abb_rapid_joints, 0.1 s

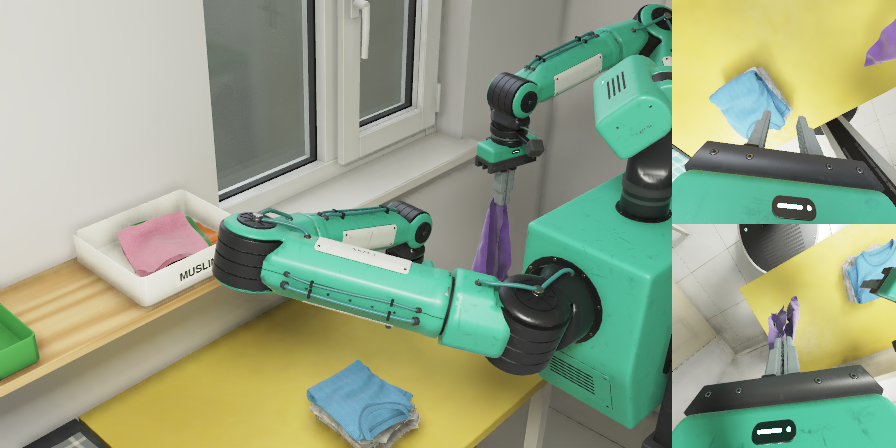R joints 130 36 -104 127 122 -81 95, 391 -110 1163, 0 -1 -100, 20 98 -1, 2. L joints 104 39 -110 130 91 -75 49, 417 132 974, 0 1 -100, -64 -77 -1, 38. Torso joints 651. Base. Camera -458 1077 1907, 65 -58 -49, -67 -75 0
T_ROB_R: MoveAbsJ [129.9,36.4,-103.9,126.7,122.0,-81.1,95.3], vmax, fine, tool0;
T_ROB_R: g_MoveTo 1.9;
T_ROB_L: MoveAbsJ [104.1,38.7,-110.2,129.7,91.3,-75.0,48.9], vmax, fine, tool0;
T_ROB_L: g_MoveTo 38.1;
Set_torso [650.6];
Set_base [0.0,0.0,0.0];

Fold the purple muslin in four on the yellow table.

T_ROB_R: g_MoveTo 0.0;
Set_base [-0.1,0.0,0.0];
